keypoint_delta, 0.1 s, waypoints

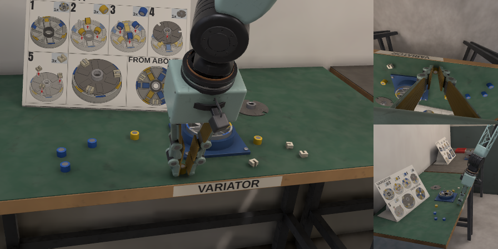R 31 496 764, -10 94 33, -97 -1 -25, 18. Camera 529, 4 47 88, 100 -7 0

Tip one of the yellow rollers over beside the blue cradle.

R502496505489502490508501496
